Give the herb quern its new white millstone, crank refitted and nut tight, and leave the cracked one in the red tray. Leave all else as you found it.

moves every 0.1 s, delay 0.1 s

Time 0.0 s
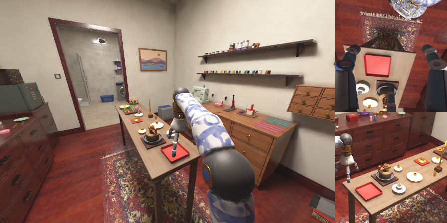C521 R516590371501600501401501488142t500418647i571541647m429541647e530552295 E494520

hold
E502511
E507536
E513566
E517588
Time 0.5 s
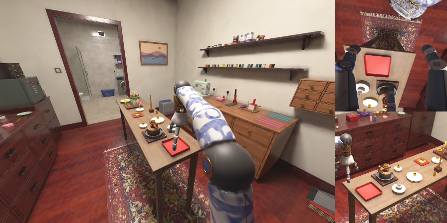C527 R519587370501600501400501490142t500418647i571541647m429541647e532549294 E495527

E517589
E512567
hold
hold
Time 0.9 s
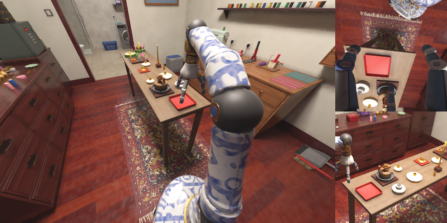C545 R527581371501600500400501496142t500418647i571541647m429541647e535543294 E499544

hold
hold
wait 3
R500498500
R500494500e500495500
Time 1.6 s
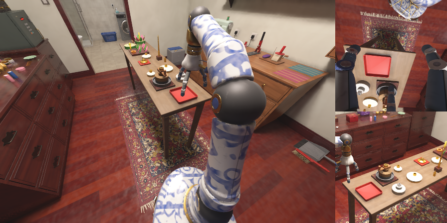C547 R528580371501600500400501496142t500418647i571541647m429541647e536542294 E499546

R500489500e500488500
R500485500e500483499
R500480500e500481500
R500475500e500480502
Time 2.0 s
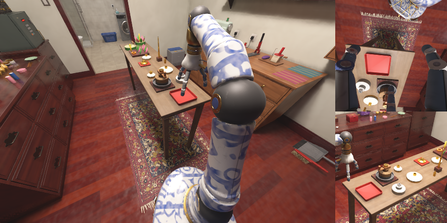C547 R528580371501600500400501496142t500418647i571541647m429541647e536541294 E499546

R500474500e500480502
R500477500e500480501
R500480500e500480500
R500480500e500480500
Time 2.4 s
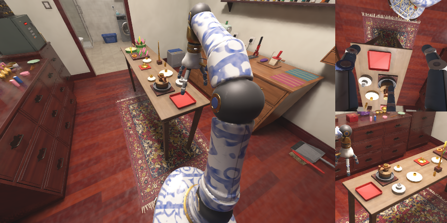C547 R528578371501600501400501496142t500418647i571541647m429541647e536542294 E499546

R500481500e500480499
R500480500e500480499
R501480500e500479499
R501480500e500479499
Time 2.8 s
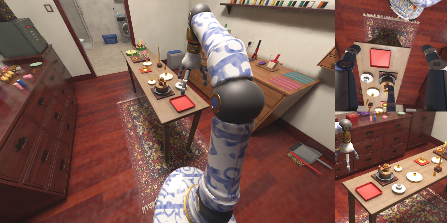C547 R528578371501600501400501496142t500418647i571541647m429541647e536541294 E499546

R500479500e500479500
R499478500e500479500
R500479500e500479500
R500479500e500479499
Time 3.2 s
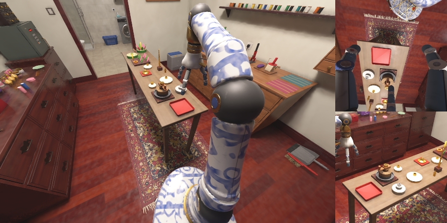C547 R528578371501600501400501496142t500418647i571541647m429541647e536541294 E499546

R500479499e500479500
R500479499e500479500
R500480500e500480500
R500480500e500480500
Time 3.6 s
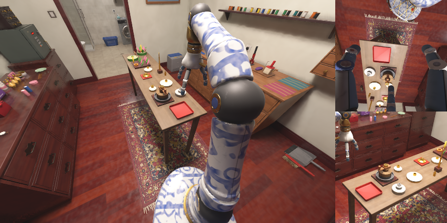C547 R528578371501600500400501496142t500418647i571541647m429541647e536541294 E499546

R500480500e500480500
R500482500e500479499
R500486500e500478498
R500492500e500486498
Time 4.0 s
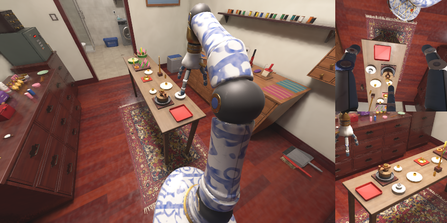C547 R528579371501600500400501496142t500418647i571541647m429541647e536541294 E499546

hold
hold
hold
hold
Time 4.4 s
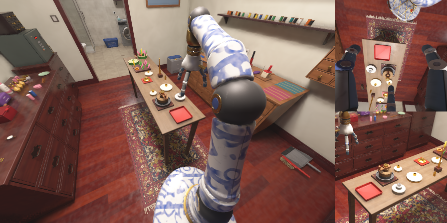C547 R528580371501600500400501496142t500418647i571541647m429541647e536542293 E499546

B501499501
B505497504
B511492508
B518486514
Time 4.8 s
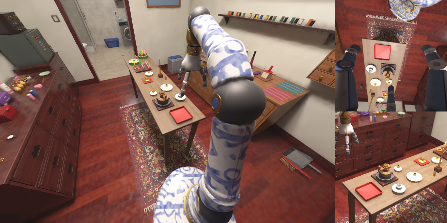C547 R528580371501600501400501496142t500418647i571541647m429541647e536542293 E499546

B525481519
B531478524
B536475527
B540472530
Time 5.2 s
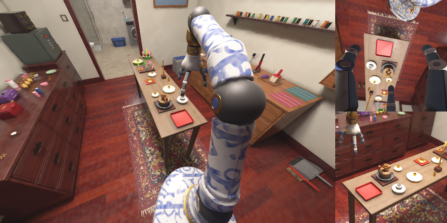C547 R528580371501600501400501496142t500418647i571541647m429541647e536542294 E499546

B543469533
B544468534
B545469534
B545469534
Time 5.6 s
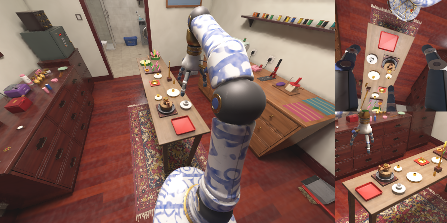C547 R527580371500600500400500496142t500418647i571541647m429541647e535542294 E499546

B544470529
B542471527
B536476526
B529480523
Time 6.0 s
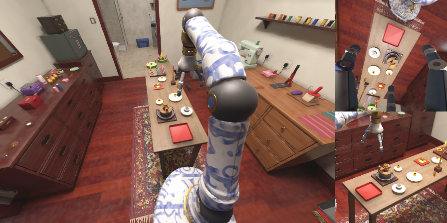C546 R522581373500600500400500496142t500418647i571541647m429541647e527545300 E499546

B522483519
B518489518
B511493510
R509502508
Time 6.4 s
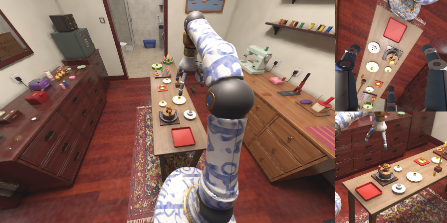C546 R527581377501600500400501496142t500418647i571541647m429541647e535546307 E499546

hold
hold
hold
hold
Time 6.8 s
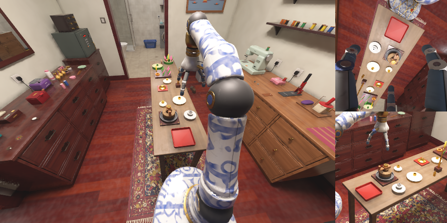C545 R528581378501600501400501496142t500418647i571541647m429541647e535546308 E499546

hold
hold
R499504505499507500500t500502500i499499500m501499500
R498508507499515501500t500507500i494497500m506497500
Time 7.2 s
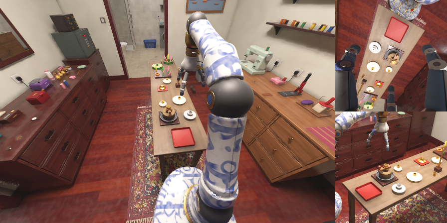C545 R528581378501600501400501497142t500418647i571541647m429541647e535546308 E499546

R495512510500526501500t500512500i490494500m510494500
R493516511500536500500t500511500i490495500m510495500
R492519513499543500500t500509500i491495500m509495500
R491520514499546500500t500506500i491495500m509495500
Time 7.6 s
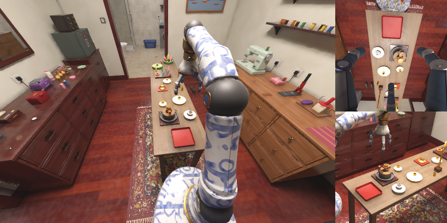C545 R525588381500600500409500541123t500430647i560535647m440535647e534547310 E499546

R491521515500548500500t500505500i491494500m509494500
R491521514500548499500t500505500i491494500m509494500
R491521514500548499500t500506500i491494500m509495500
R490522515500549500500t500507500i491495500m509495500
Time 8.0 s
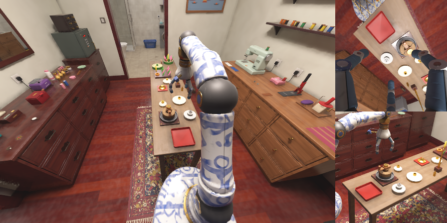C545 R522597386500600500458500591103t500437647i550529647m450529647e531550314 E499546

R491521515500549500500t500508500i490495500m510495500
R491521515500548500500t500508500i490495500m510494500
R491521515500548500500t500508500i490494500m510494500
R491521514500548500500t500508500i490494500m510494500
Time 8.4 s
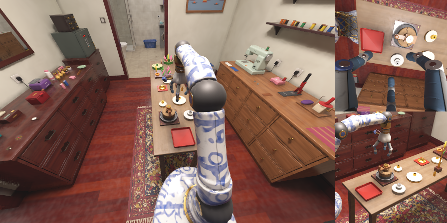C545 R518606391500600500530500595080t500447647i539523647m461523647e527553318 E499546

R491521515500548500500t500508500i495497500m505497500
R491521515500548499500t500511500i495497500m505497500
R490521515500548499500t500512500
R490521515500548500500t500504499i492495498m508495498
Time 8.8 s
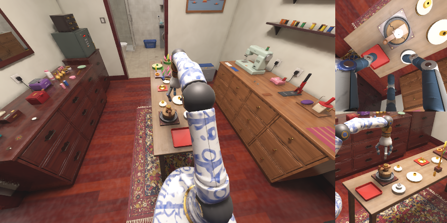C545 R514617397500600499590500544059t500460647i531518647m469518647e521559323 E499546

R491521515500548500500t500514496i480489492m520489492
R491522515500549500500t500503499i498499499m502499499
R490522516500549499500t500502501i506503502m494504502
R491521516500548499500
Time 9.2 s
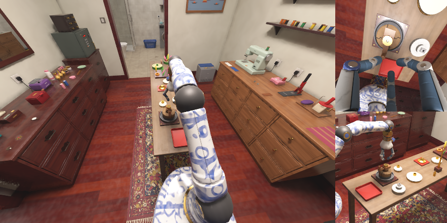C545 R510626402500600499596500472043t500467646i524514645m476514645e516565328 E499546

R491519515500544499500t500498501i507504502m493504502
R492517514501539499500
R494513511501529500500
R496508508500519500500
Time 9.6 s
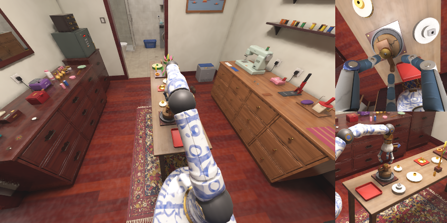C545 R507634406500600500566500425054t500465647i530517647m470518647e512571332 E499546

R498503507500509500500
R498501506
hold
hold
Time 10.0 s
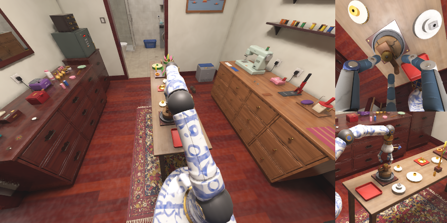C545 R506635407500600500560500420054t500465647i530518647m470518647e512572332 E499546

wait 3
R499501506
R499501507
hold
hold
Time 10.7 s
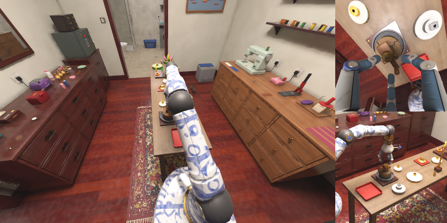C545 R506635407500600500560500420054t500465647i530518647m470518647e512572333 E499546

R495505508500501499500t500502500i498499500m502499500
R490511511t500505500i495497500m505497500
R492517510t500505500
R496520506t500502500i498499500m502499500
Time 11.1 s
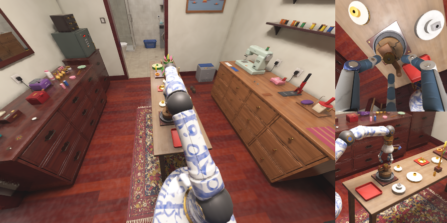C545 R504638409500600500560500420049t500468647i528516647m472516647e511576335 E499546

R499519505t500508498i490494497m510494497
R499515504t500502500i498499500m502499500
R499509504t500506498i492496497m508495497
Rt500498501i503502501m497502501
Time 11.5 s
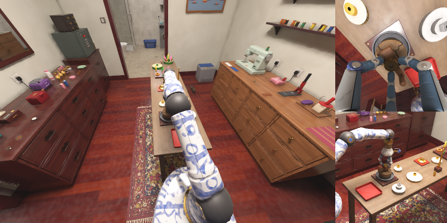C545 R504645409500600500560500420035t500473646i522512646m478513646e510577335 E499546

hold
hold
R500500505500499500500t500504501i497498501m499500501
R499500505500498500500t500505500
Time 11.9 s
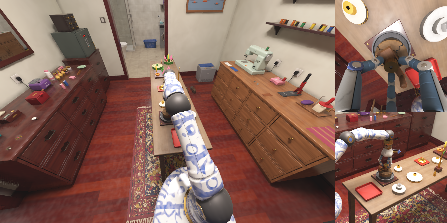C545 R503646409500600500560500420040t500472647i524514646m476514647e510577335 E499546

R499500505500497500500t500505500
R499501504500495500500t500506500i495497500
R499500504500488500500t500505500i495497500
R499500505500479500500t500503500i495497500
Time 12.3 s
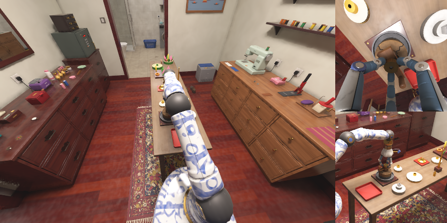C545 R503646409500600500564500423033t500478647i520511647m476514647e510577335 E499546

R499500504500465500500t500504498i496497498m505497498
R499500504500454500500t500509495i491493494m511494495
R499500504500449500500t500514493i486490491m517491492
R499500504500448500500t500515493i485490491
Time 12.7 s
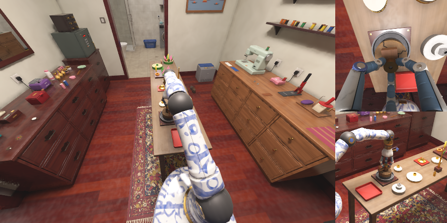C545 R504646409500600500596500471027t500479647i517510647m479512646e513576335 E499546

R499499504500448500500m514492494
R500499504500448501500m512491494
R500499504500448501500
R500499504500448500500
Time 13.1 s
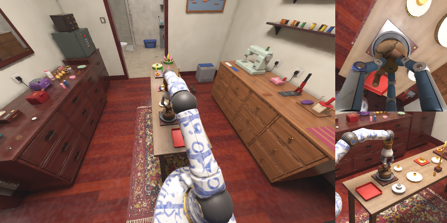C545 R503646409500600500588500547026t500479646i517509646m480512645e517575336 E499546

R501499504501449500500
R501499504501448501500
R501499504500448500500
R501499505500448500500
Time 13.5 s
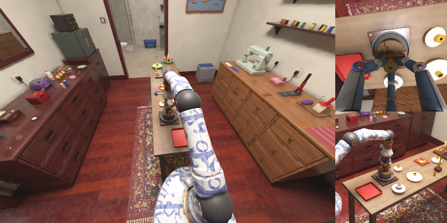C545 R503646409499600500540500592026t500479646i517509646m480512645e520574337 E499546

R501499505500448500500
R501499506501448500500t500514494m511490495
R501498506501449501500
R501498506500448501500
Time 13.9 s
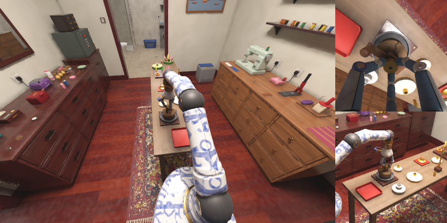C545 R503646409500600500454500589026t500478647i517509646m480511645e524574338 E499546

R501499506501448500500
R501499507501448500500
R501498507501448501500
R501498507501448501500
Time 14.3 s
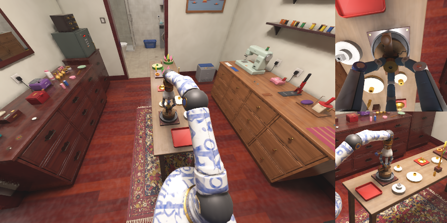C545 R503646409500600500408500540026t500478647i518509646m481511646e527575339 E499546

R500498507501448500500m509489494
R500498507501448500500
R499498507501449501500
R499498507501448501500
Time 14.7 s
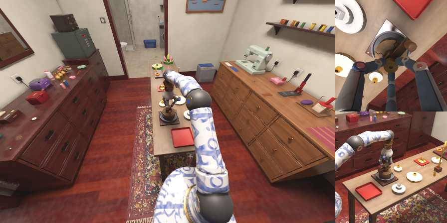C545 R504646409500600500410500456027t500479646i518509647m481512646e531576340 E499546

R499498507501448501500
R498498507501449501500
R498498507501448501500
R498498506501448501500
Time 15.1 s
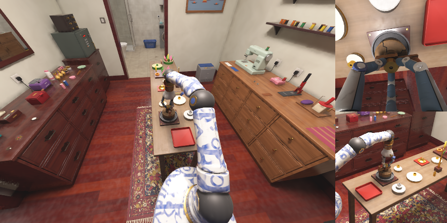C545 R504646409500600500467500405027t500480646i517510647m480512646e534578341 E499546

R498497506501453501500
R497497506501460501500i486489491m511487493
R497497505501476500500
hold
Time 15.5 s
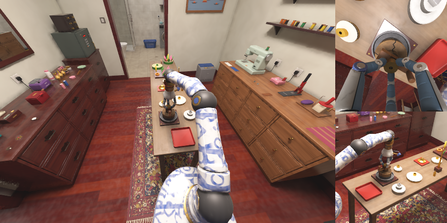C545 R504646409500600500526500403027t500480646i517510646m479512646e536579341 E499546

R497497505500499501500
hold
hold
R497496505500502500500t500511495i490491494m509491495
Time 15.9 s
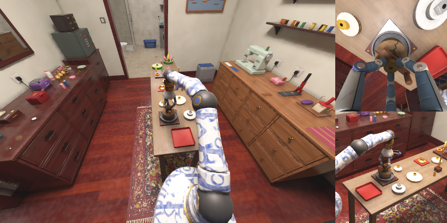C545 R504646409500600500534500406027t500480646i516510646m479511646e536579342 E499546

R497495505500506500500t500504499i497497499m503497499
R497495505500515501500t500499500i500501500m499500500
R498496504500526501500t500499500i501501500m498500500
R498498504500539500500t500498500i500501499m498500500
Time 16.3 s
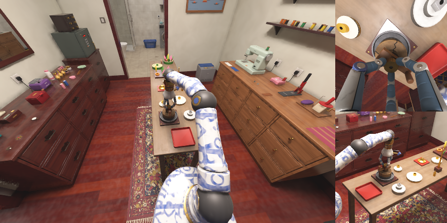C545 R504645409500600500524500403029t500479647i519510647m479512646e536579341 E499546

R498500504499550500500t500497500i501501499m498501500
R498500504499555500500i501502499
R499500504499555499500m500500499
R499501504499555499500m502499500
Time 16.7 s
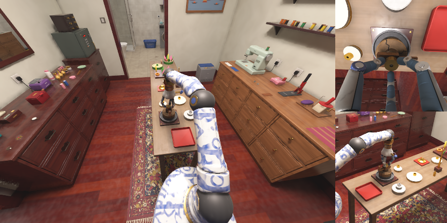C545 R503645409500600500456500410034t500476647i521512647m476513646e533577340 E499546

R499501505499556500500
R499500505499556500500t500498499i501501500m501500500
R499500504499555500500t500498500i502500500
R499501504499556500500m499501500
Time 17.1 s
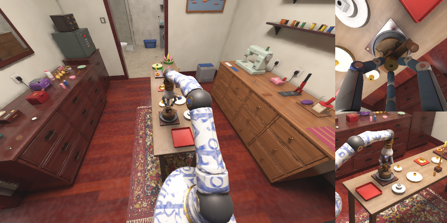C545 R503645409500600500402500482035t500474646i521513646m478512646e529575339 E499546

R499501504499555499500
R499501505499555499500
R499500505500556500500
R500500505500556500500
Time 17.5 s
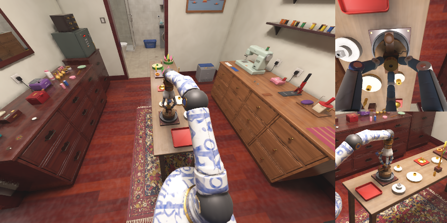C545 R503645409500600500421500561037t500473647i523513646m477513646e525574338 E499546

R499500504499556500500
R499501504499554499500
R500501504499556499500
R499500504499556500500
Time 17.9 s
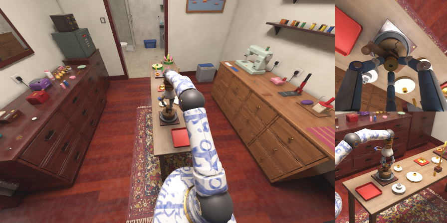C545 R503645409500600500492500600037t500473647i523513646m477513646e521574337 E499546

R499500505499556500500
R499501505500555499500
R499501505500556499500
R500500504500555499500
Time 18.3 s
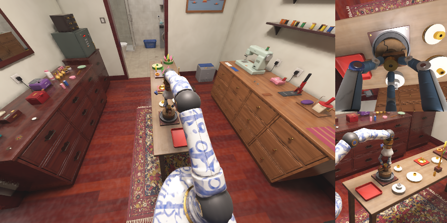C545 R503645409500600500561500579037t500473647i523513646m477513646e518574336 E499546

R500501504499555499500
R499501504499555500500
R499501505500556500500
R499501505500556499500
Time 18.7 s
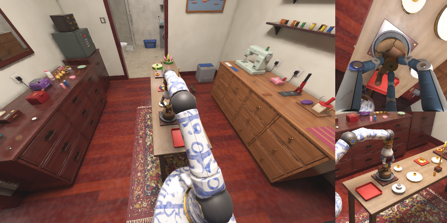C545 R503645409500600500600500497037t500473647i523513646m477513646e513575335 E499546

R499502505499554499500
R499502505499550499500
R500501504500541499500
R499501504500524499500
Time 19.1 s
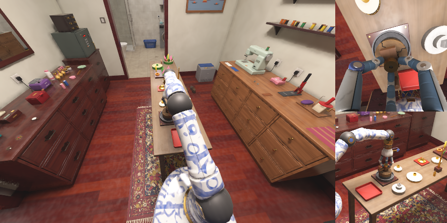C545 R503645409500600500570500429037t500473647i523513646m477513646e510576335 E499546

R499501505500508500500
R499501505
hold
hold
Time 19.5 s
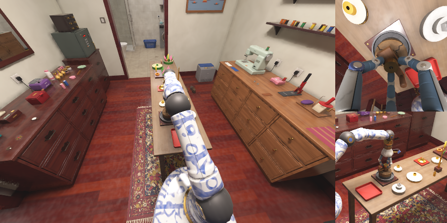C545 R503645409500600500559500420037t500473647i523513646m477513646e510577335 E499546

hold
R499500505500499500500t500506500i496498501m503498501
R499500505500496500500
R500500504500486499500t500506500i496498500m504498500
R500500504500475499500t500506500i495497500m505497500
